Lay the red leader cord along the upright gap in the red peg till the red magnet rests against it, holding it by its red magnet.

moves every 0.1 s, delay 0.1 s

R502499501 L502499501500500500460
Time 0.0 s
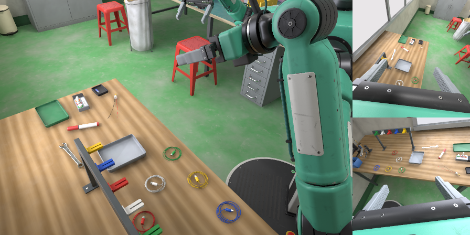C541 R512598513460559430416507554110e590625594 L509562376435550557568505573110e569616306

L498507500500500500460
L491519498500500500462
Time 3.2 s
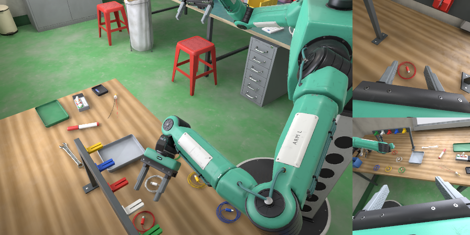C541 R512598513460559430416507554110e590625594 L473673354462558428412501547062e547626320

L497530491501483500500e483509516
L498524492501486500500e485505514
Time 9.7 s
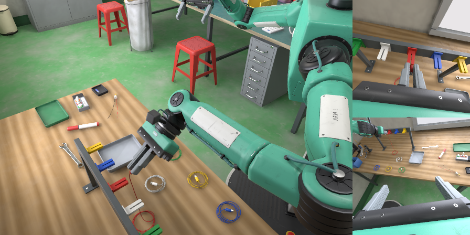C541 R512598513460559430416507554110e590625594 L467636351435559452440500580009e560591306

L494499495
L493499494
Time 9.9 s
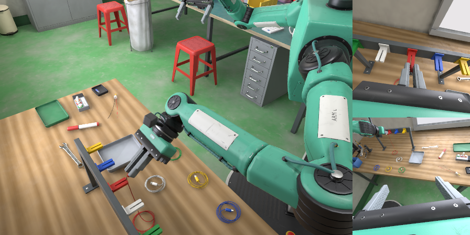C541 R512598513460559430416507554110e590625594 L465637349435559452440500580009e560591306

L492499494
L492500494
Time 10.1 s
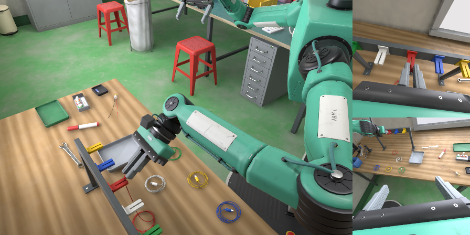C541 R512598513460559430416507554110e591625594 L463637348435559452440500580009e559591306

L492500493
L492500494
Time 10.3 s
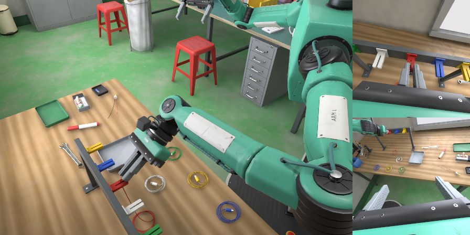C541 R512598513460559430416507554110e591625594 L461637346435559452440500580009e559592306

L496501496
L499502499
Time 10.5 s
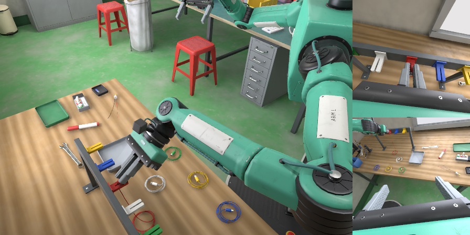C541 R512598513460559430416507554110e591625594 L460637345435559452440500580009e559592306

hold
hold
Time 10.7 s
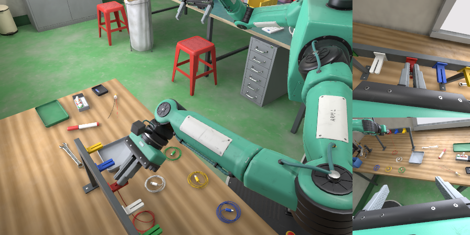C541 R512598513460559430416507554110e591625594 L459638345435559452440500580009e559592306

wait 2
L502499501500500500521
hold
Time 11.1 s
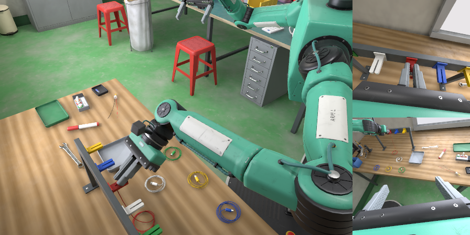C541 R512598513460559430416507554110e591625594 L459638345435559452440500580009e559592306

hold
hold
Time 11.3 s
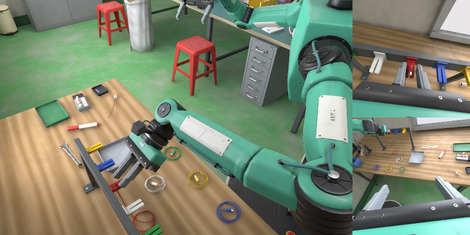C541 R512598513460559430416507554110e591625594 L460638345435559452440500580030e559592306

L502497501500500500520
L505491503
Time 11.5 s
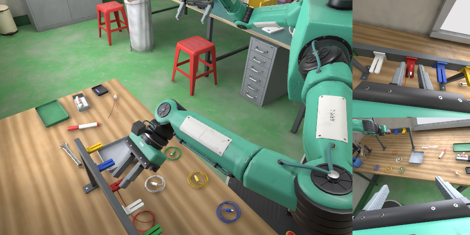C541 R512598513460559430416507554110e591625594 L460638345435559452440500580040e559592306

L511484507
L523476516
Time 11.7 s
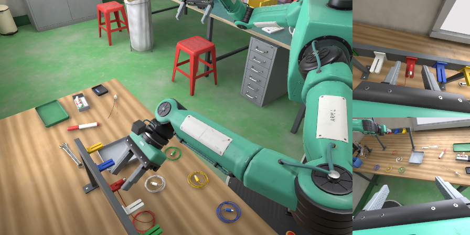C541 R512598513460559430416507554110e591625594 L461635346435559452440500580050e560591306

L532472523
L533476523
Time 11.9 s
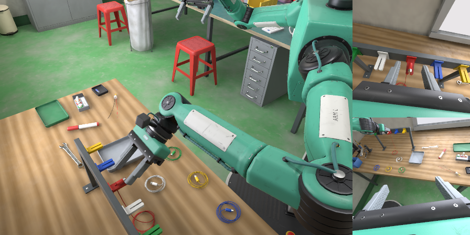C541 R512598513460559430416507554110e591625594 L466631350435559452440500580050e561590305

L527483519
L516491511
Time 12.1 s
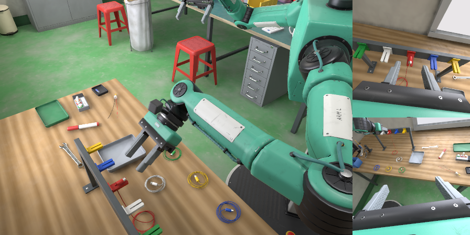C541 R512598513460559430416507554110e591625594 L472627355435559452441500580050e561590305

hold
hold
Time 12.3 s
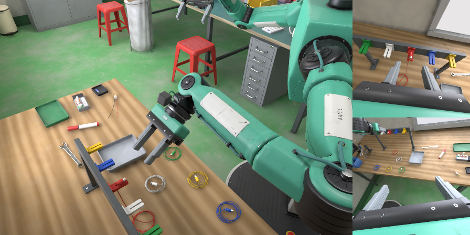C541 R512598513460559430416507554110e590625594 L474626356435559452440500580050e561590305

hold
hold
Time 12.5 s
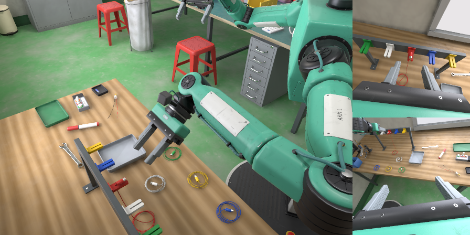C541 R512598513460559430416507554110e590625594 L474626356435559452440500580050e561590305

hold
hold
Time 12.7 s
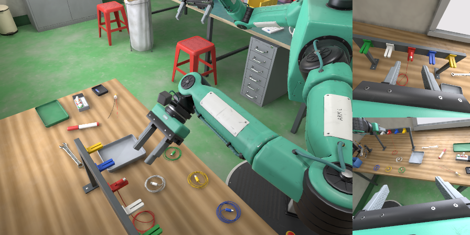C541 R512598513460559430416507554110e590625594 L474626356435559452440500580050e561590305

hold
hold
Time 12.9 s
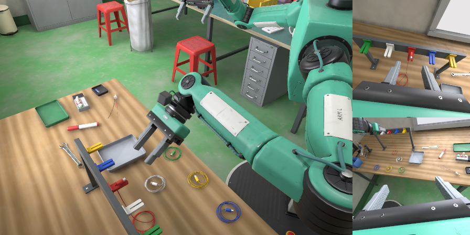C541 R512598513460559430416507554110e590625594 L474626356435559452440500580050e561590306

hold
hold
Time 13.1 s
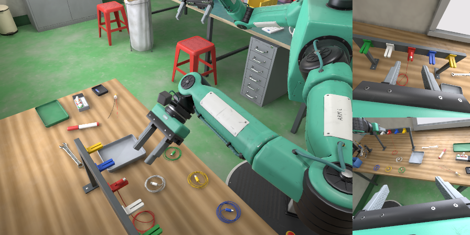C541 R512598513460559430416507554110e590625594 L474626356435559452440500580050e561590305

hold
hold
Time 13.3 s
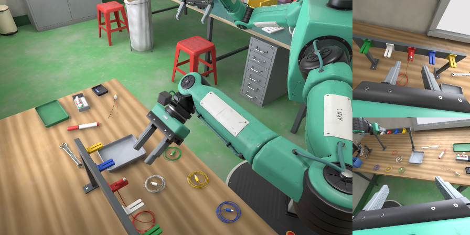C541 R512598513460559430416507554110e590625594 L474626356435559452440500580050e561590305

done
